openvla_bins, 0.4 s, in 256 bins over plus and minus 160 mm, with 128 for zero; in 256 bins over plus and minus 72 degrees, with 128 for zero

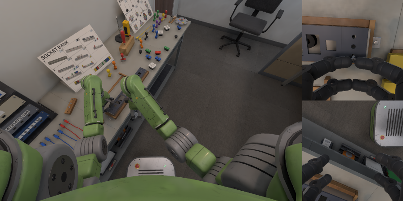R -83 57 755, 0 49 87, 2 87 -49, 71, tips 18 -44 147, 18 44 146, -18 44 146, -18 -44 146. L -287 41 827, 0 49 87, -45 78 -44, 3, tips 18 10 131, 18 -9 132, -18 -7 130, -18 6 130. Base. Camera 801, 0 -49 -87

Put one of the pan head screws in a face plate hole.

128 128 128 128 128 128 146 128 128 128 128 128 128 128 128 128 128 128 128 129 127 130 128 128 128 0 128 128 128 128 128 128 128 128 128 128 128 128 128 128 128
